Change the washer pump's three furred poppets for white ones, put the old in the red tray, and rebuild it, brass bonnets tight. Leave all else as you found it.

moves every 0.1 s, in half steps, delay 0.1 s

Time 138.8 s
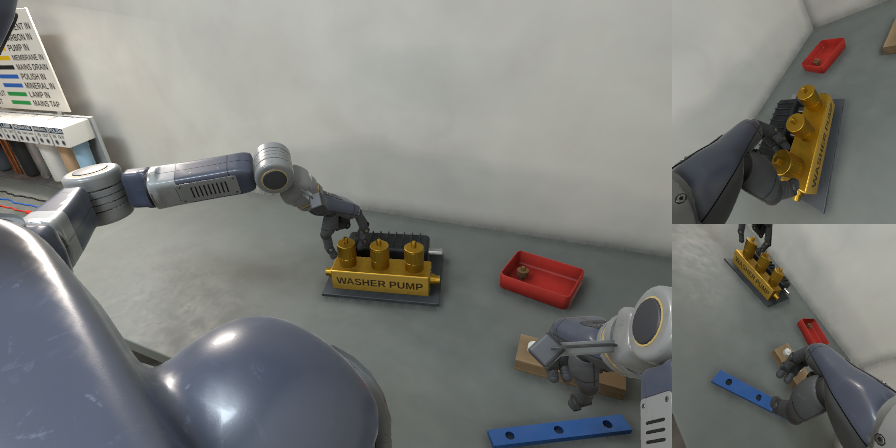C531 R566625349500600500500500600027t515526624i524568626m506568625r490540567l479539560e545605256 L495623438500600500419500442043t515482624i523425625m506424625r490460562l478460557e393573419

L499500501500398500500r500500502
L499500499500392500500t500497500i500502500m500503500r500500503l501501502
L499498499499390501500t500495500i500504500m500504500
L496500499499396501500i500504500m500504500e604496481
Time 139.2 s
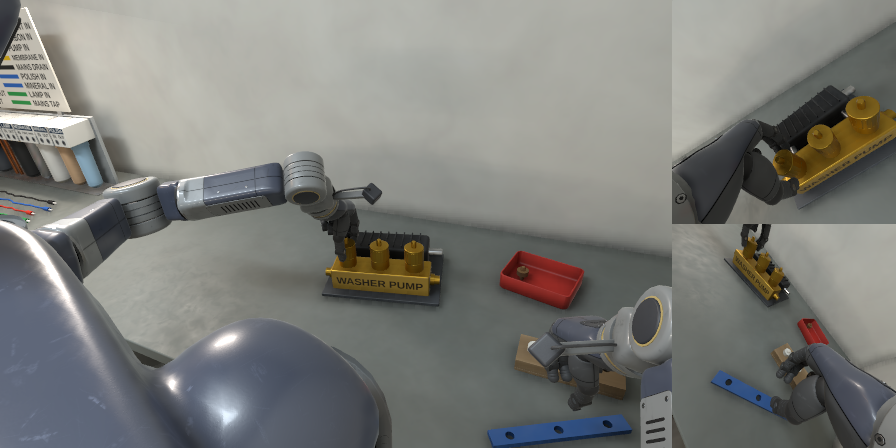C531 R566625349500600500500500600027t515526624i524568626m506568625r490540567l479539560e545605256 L495623438501600500483500402040t515480624i523426625m506426625r490460565l479461559e408581418

L497500497500432503500t500496500i500504500m500504500
L497500497500478503500t501498500i500501500m500501500
L494500497500536500500t502484496i499508498m500507498r500500498l500499498
L494500497500584500500t503470490i498515496m499514495r500500497l500500497e418502519
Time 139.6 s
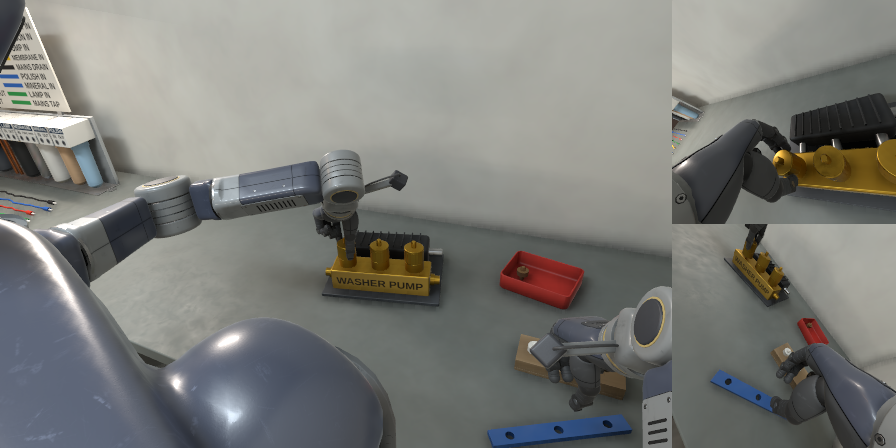C531 R566625349500600500499500600027t515526624i524568626m506568625r490540567l479539560e545605256 L495623438500600500518500402034t515476624i524428625m506428625r490460566l479461560e423580416

L496498499500604500500t503466487i498518495m499517494
L496498499500608500500t502470489i498517496m500515495r500500497l501500497e404506508
L497498500500602500500t501471489r500500497
L499498499499596499500t500474491i499516496m500514495r500500497l501499498e436494500
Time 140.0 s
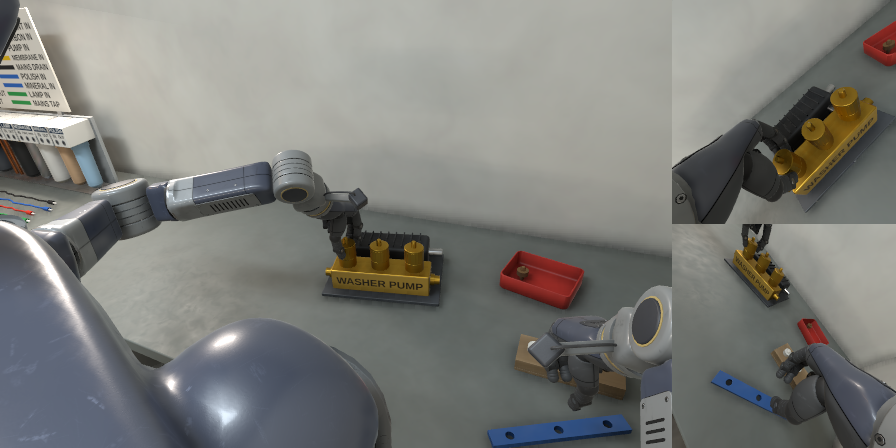C531 R566625349500600500500500600027t515526624i524568626m506568625r490540567l479539560e545605256 L495623438499600500444500417030t516474624i523429625m506429625r491460562l479461556e403581419

L499498499499590499500t500477493i499514497m500512496r500500497l500500498
L499498499501586499500t500480494i499511497m500510497l500500498
L499498499501584499500t500485496i498508498m500508498r499499497l500500498
L499498499500584500500t499487496i498507498m500507498l500499498
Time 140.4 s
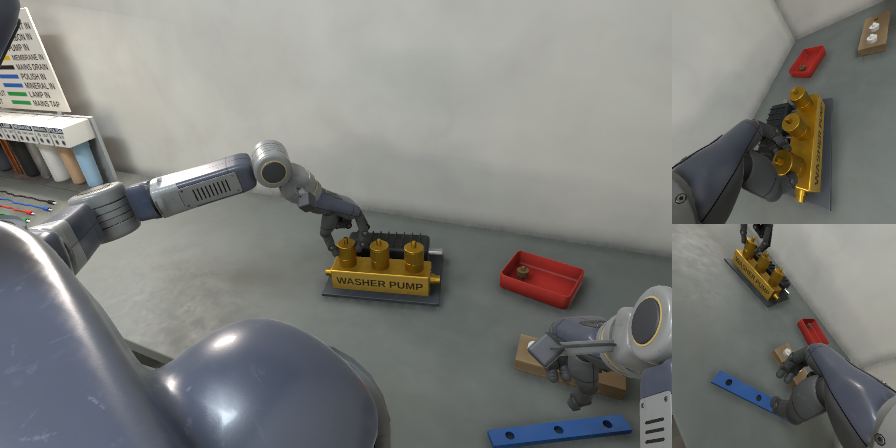C531 R566625349500600500500500600027t515526624i524568626m506568625r490540567l479539560e545605256 L495623438500600500404500471030t515475624i524430625m506429625r491460559l479460553e393582418

L499498499500586500500t499488497i499506499m500506498
L499500499500590500500t499487497i499507499r500499499l500499499e559498502
L499500499500598500500t500482495i499509498m500508497r500498499l500499499
L500498497501588499500t500481495
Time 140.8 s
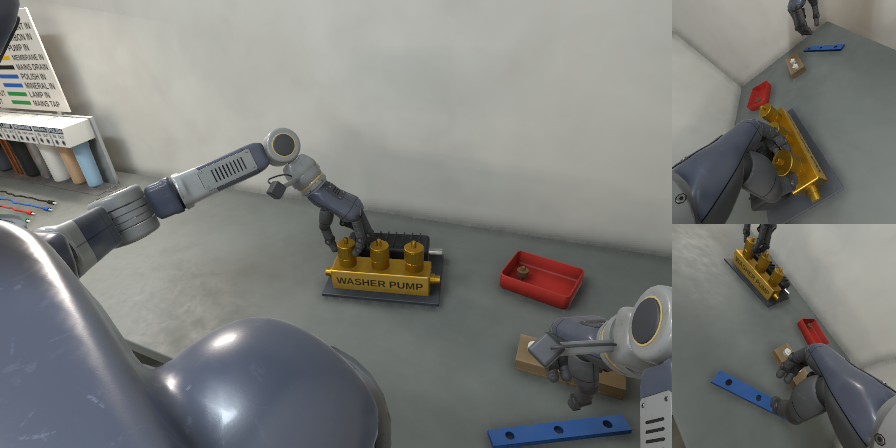C531 R566625349500600500499500600027t515526624i524568626m506568625r490540567l479539560e545605256 L495623438499600500407499537031t515475624i524430625m506430625r490459557l478459551e401584418

L498498496500548497500
hold
hold
Lt500484496i499507498m501506498
